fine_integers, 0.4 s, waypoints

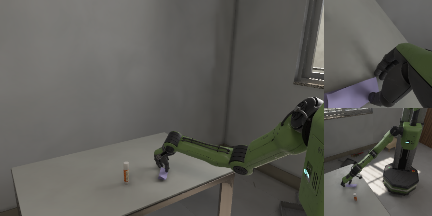R 549 -558 487, -12 -22 -97, 70 -71 7, 34, tips 14 23 124, 21 72 125, 7 71 125, -10 40 66. Camera 351 538 1101, 18 -94 -27, -98 -19 1
54868,-55793,48655,27509,11206,-2897,3388,1353,2276,12423,2099,7241,12536,676,7086,12494,-997,4021,6640

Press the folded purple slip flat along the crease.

54654,-55899,48112,27599,11286,-3262,3558,1536,2180,12414,2100,7203,12538,679,7092,12498,-995,4021,6650
